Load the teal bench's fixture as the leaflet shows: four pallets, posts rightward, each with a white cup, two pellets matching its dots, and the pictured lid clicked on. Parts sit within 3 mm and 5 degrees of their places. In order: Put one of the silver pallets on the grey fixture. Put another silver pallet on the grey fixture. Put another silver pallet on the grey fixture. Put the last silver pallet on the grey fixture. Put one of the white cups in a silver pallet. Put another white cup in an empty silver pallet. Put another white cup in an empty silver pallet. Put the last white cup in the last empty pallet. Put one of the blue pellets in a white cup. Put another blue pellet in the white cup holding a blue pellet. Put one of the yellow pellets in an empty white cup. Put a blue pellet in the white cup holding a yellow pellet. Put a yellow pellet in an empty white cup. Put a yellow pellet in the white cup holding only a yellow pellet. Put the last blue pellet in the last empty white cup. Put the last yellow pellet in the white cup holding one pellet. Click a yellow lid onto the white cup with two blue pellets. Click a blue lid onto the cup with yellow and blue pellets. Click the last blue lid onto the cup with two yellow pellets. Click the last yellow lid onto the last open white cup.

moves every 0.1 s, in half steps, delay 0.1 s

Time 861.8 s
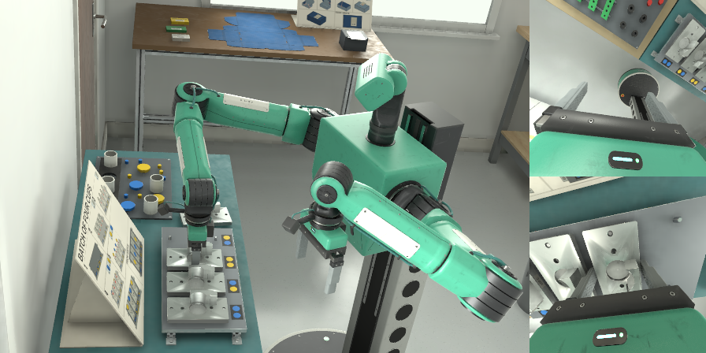C531 R486797629499600500488500599080e473724719 L553724533499600500455500590110e635708512

R503502504500500500510
hold
hold
R500498502
R500494502
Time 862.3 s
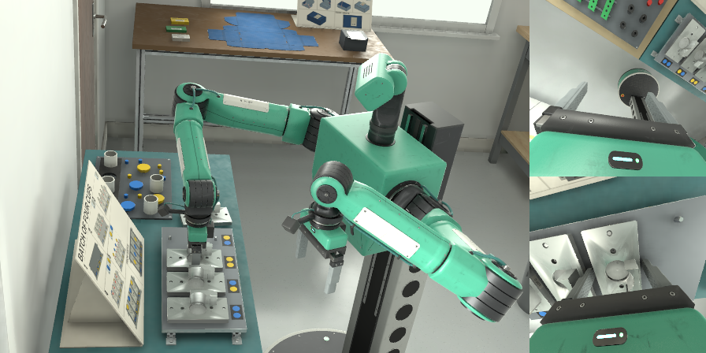C531 R486798629499600500488500599090e473724719 L553724533499600500456500590110e635708512

R500474502
R501450504
R501428514
R502418532500498500506
R506446566500496500500e508472568
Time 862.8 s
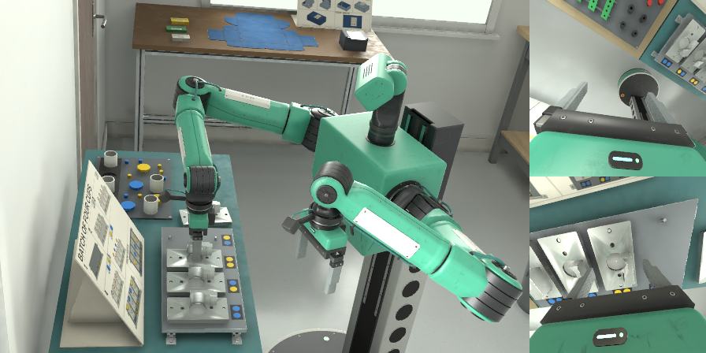C531 R486783632499600500487500599096e474717724 L553725533499600500456500590110e635708512

R509482596500494498500e511492594
R508502610500492498500e515508607
R508510610500492498500e521514606
R510512608502492500500
R510512608502492500500
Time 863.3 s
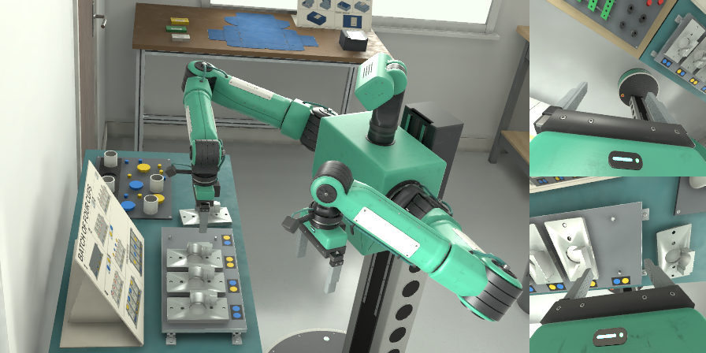C531 R488783660499600499480501598096e479718752 L552724533499600500456500590110e635708512

R510510610502492498500
R510512608502492498500
R508518602500494500500
R508526590502494500500
R505534562e536518550
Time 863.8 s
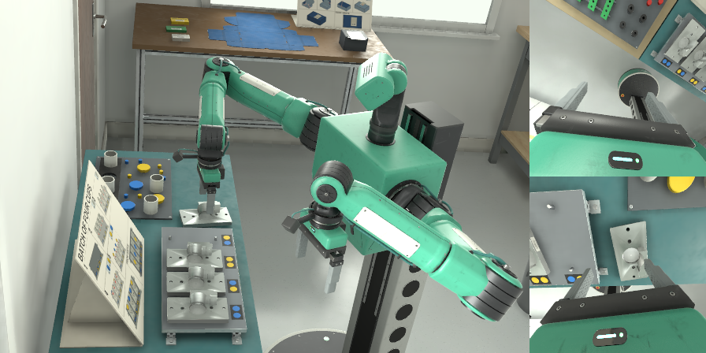C531 R491788689500600499474501596096e494726781 L553724533499600500456500590110e635708512

R504538532
R502524510
R502508502
hold
hold
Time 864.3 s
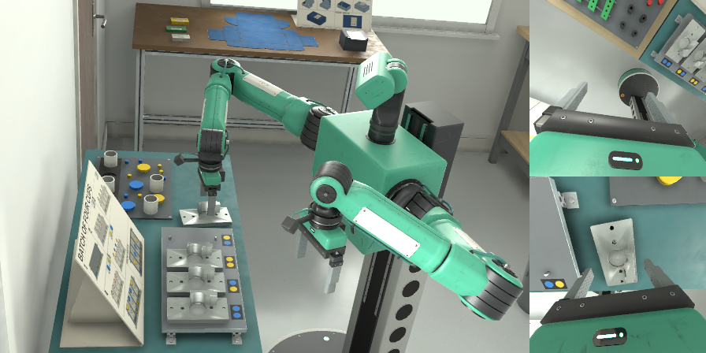C531 R491794693500600500473500596096e496728784 L552724533499600500455500590110e635707511

hold
hold
hold
R502498498
hold
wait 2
